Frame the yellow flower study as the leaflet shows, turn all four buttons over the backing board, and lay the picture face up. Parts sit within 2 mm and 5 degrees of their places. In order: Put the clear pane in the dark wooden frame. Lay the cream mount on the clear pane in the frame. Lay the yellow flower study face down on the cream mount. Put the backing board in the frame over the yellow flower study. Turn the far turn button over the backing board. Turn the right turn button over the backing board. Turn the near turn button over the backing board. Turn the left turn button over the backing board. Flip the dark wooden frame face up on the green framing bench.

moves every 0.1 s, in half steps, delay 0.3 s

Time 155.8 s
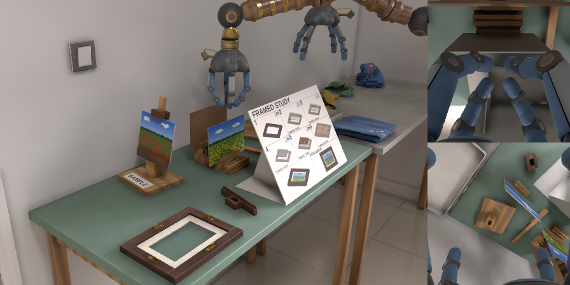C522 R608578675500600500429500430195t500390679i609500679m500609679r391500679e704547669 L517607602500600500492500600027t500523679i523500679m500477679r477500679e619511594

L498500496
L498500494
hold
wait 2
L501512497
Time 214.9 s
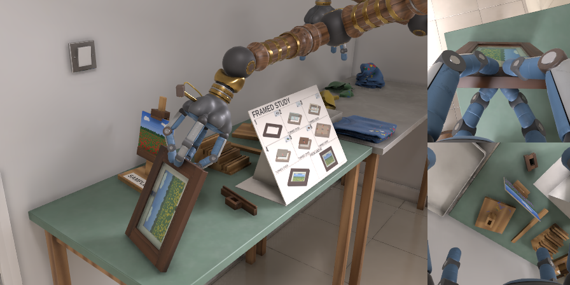C522 R608578675500600500429500430195t500390679i609500679m500609679r391500679e704547669 L485612488450579464414456525021t500521675i517504674m495481674r480496674e597543580

L549554533494500507500r518510488
L546560530494500507500
L542564528494500507500i488490493m509519488r519511487
L538566523496500506500
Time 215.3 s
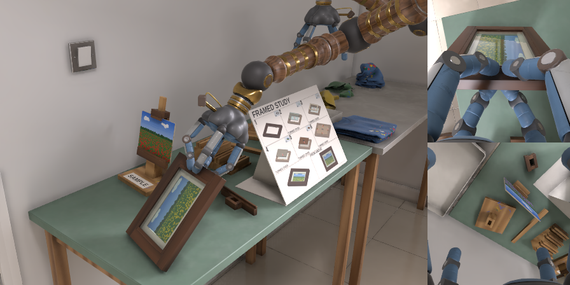C522 R608578675500600500429500430195t500390679i609500679m500609679r391500679e704547669 L495621496446575461416453526020t500520674i516504673m495480675r480496675e613548583

L530566520499500503500t499495497i491488496m511517489r519512488
L525564518500500500500t500498499i496496499m504510495r511504494
L520558511t500501500i500499501m501502499r502501499e508512494
L514554507503500497500i501500501m501500499r501500499
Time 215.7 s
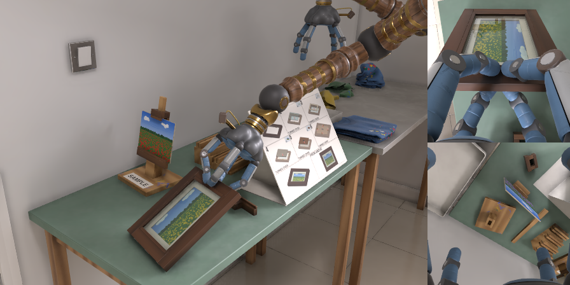C522 R608578675500600500429500430195t500390679i609500679m500609679r391500679e704547669 L504635502441569457419449529020t500518673i516505672m494479676r478496676e629555583

L508550503t500502500i502499501m502500498r501501498
L504542500t500502500i504499501m503500498r501502498
L504534500t500503501i505499502m503501499r501503498
L502524499505502496500t500513503i516496506m505492500r494505499
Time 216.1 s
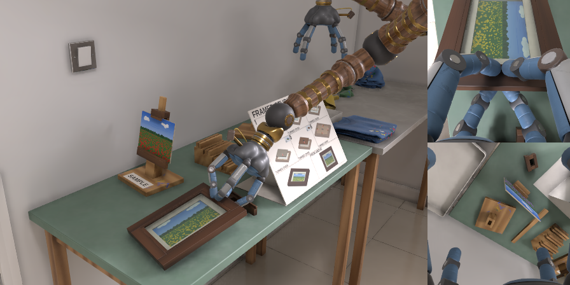C522 R608578675500600500429500430195t500390679i609500679m500609679r391500679e704547669 L508647505440567456420448529025t500520673i515506671m492475677r474493678e633558582

L501514497506500493500t500524504i529495508m505483500r485505499
L501504497507500491500t500532504i541494508m506475500r477506500
L504498500508500488500t500520503i526496504m507476500r476506500
L508494503510500487500t500507501i510498501m508481499r481506499
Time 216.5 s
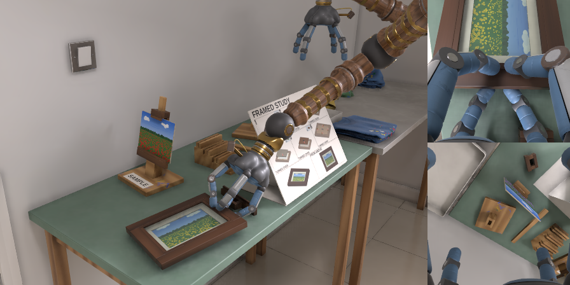C522 R608578675500600500429500430195t500390679i609500679m500609679r391500679e704547669 L509655505441569458419449529040t500528675i523505673m494469678r469495677e632560581

L509494505513500484500t500498500i499500500m503496500r493504500e477488503
L508494503514500483500t500497500i497500500m499505501r503499501e469486504
L507488501513500484500r508498502
L507484501510500487500m498506501r507498501
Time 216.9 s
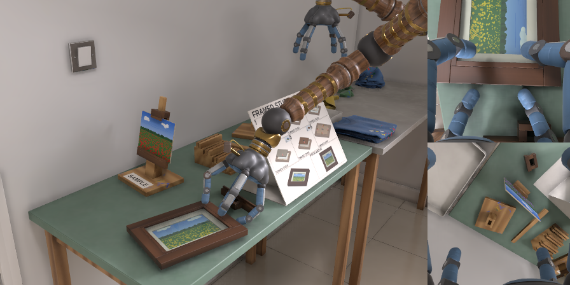C522 R608578675500600500429500430195t500390679i609500679m500609679r391500679e704547669 L510655507448577462415455526090t500552679i553500679m502443677r443502677e629559581

hold
hold
hold
hold
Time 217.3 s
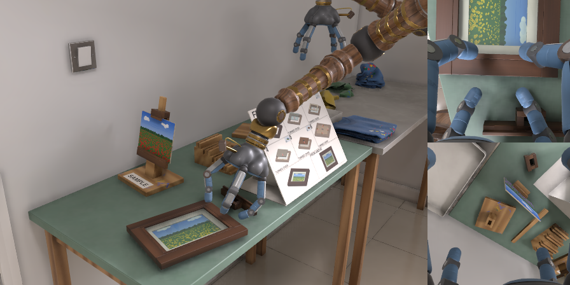C522 R608578675500600500429500430195t500390679i609500679m500609679r391500679e704547669 L512652508457585469410462522081t500550679i550500679m500449679r449501679e624555583

hold
L498500496
L498502496
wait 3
L504486498503500497500
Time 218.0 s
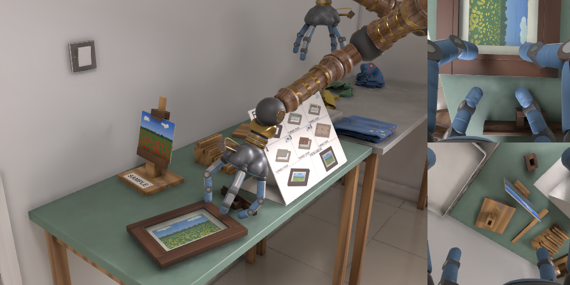C522 R608578675500600500429500430195t500390679i609500679m500609679r391500679e704547669 L512653508457585469410462522080t500550679i550500679m500450679r450500679e623555583

L504470500504500494500
L508448503508500488500
L511428504512500482500
L513412505515500478500e447422518
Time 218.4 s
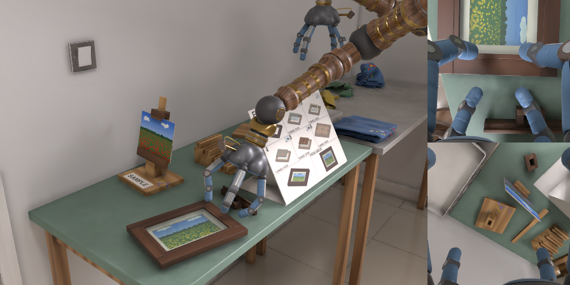C522 R608578675500600500429500430195t500390679i609500679m500609679r391500679e704547669 L512651508458586470410463522080t500550679i550500679m500450679r450500679e623554583

L514406507517500478500
L514408507517500478500
L513418505515498478500
L510440502511498484500
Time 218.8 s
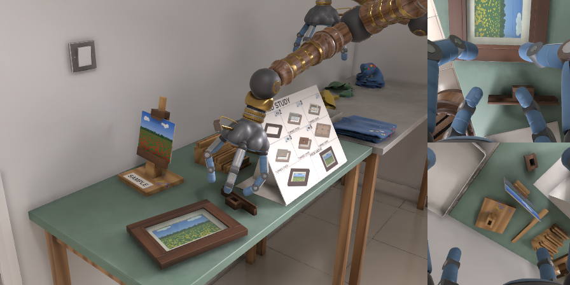C522 R608578675500600500429500430195t500390679i609500679m500609679r391500679e704547669 L515634510469593478406474520080t500550679i550500679m500450679r450500679e615541587

L504464500507500491500
L502482499
hold
hold
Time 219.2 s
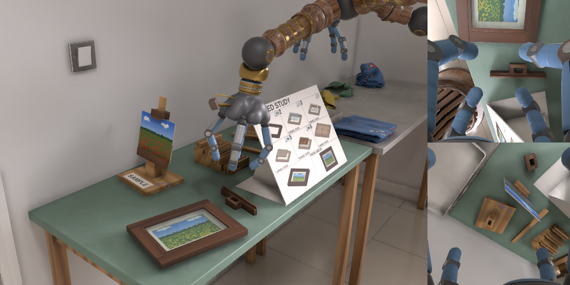C522 R608578675500600500429500430195t500390679i609500679m500609679r391500679e704547669 L518619512481597487403484517080t500550679i550500679m500450679r450500679e605524589

hold
hold
hold
hold
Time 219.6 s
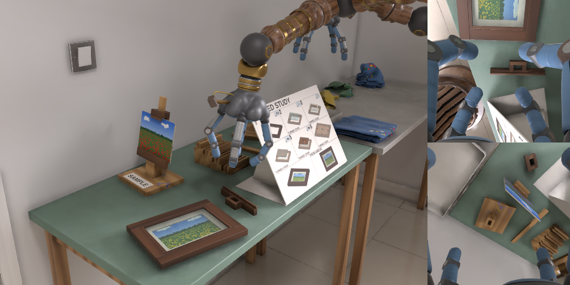C522 R608578675500600500429500430195t500390679i609500679m500609679r391500679e704547669 L518618512483598488403485517080t500550679i550500679m500450679r450500679e604522589

hold
hold
hold
hold
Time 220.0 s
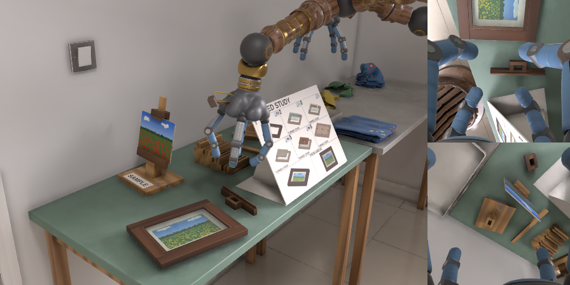C522 R608578675500600500429500430195t500390679i609500679m500609679r391500679e704547669 L518618512483598488403485517080t500550679i550500679m500450679r450500679e604522589

hold
hold
hold
hold
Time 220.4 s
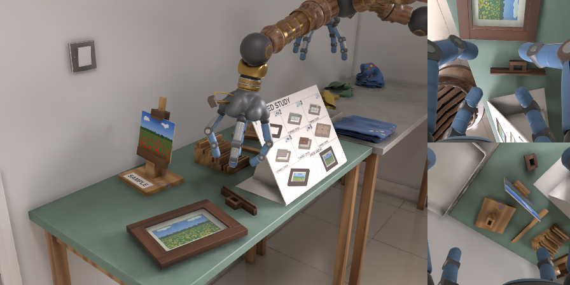C522 R608578675500600500429500430195t500390679i609500679m500609679r391500679e704547669 L518618512483598488403485517080t500550679i550500679m500450679r450500679e604522589

done
